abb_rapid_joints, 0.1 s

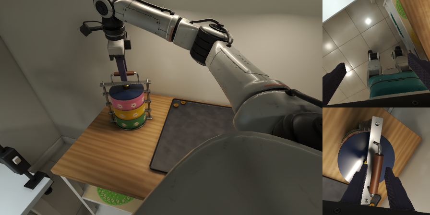R joints 97 49 -80 68 74 -98 -28, 596 -435 257, 19 -20 -96, 68 -69 27, 36. L joints 139 21 -89 88 -44 108 -105, 333 68 469, 0 0 -100, 0 -100 0, 128. Torso joints 392. Base. Head -53 39. Camera 122 -68 552, 47 -62 -63, -79 -61 0
T_ROB_R: MoveAbsJ [96.9,48.9,-80.4,67.9,74.2,-98.4,-28.3], vmax, fine, tool0;
T_ROB_R: g_MoveTo 36.2;
T_ROB_L: MoveAbsJ [138.6,21.2,-88.7,87.5,-43.7,108.4,-105.3], vmax, fine, tool0;
T_ROB_L: g_MoveTo 128.0;
Set_torso [392.3];
Set_base [0.0,0.0,0.0];
Set_head [-52.6,39.2];

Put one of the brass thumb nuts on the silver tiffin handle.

T_ROB_R: MoveAbsJ [98.9,47.8,-79.7,66.2,74.2,-100.6,-29.4], vmax, fine, tool0;
